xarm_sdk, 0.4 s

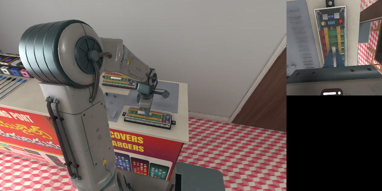R 21 -384 44, -5 -1 -100, 0 100 -1, 9. Base. Head -77 42. Camera -58 69 583, 16 -72 -68, -98 -22 0
arm.set_servo_cartesian([20.6, -384.0, 44.3, -179.5, -3.0, -180.0])
arm.set_gripper_position(69)
base.move(0.0, 0.0, 0.0)
head.move(-77.4, 42.5)

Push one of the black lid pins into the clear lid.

arm.set_servo_cartesian([20.6, -384.1, 45.2, -179.6, -3.0, -180.0])
arm.set_gripper_position(185)
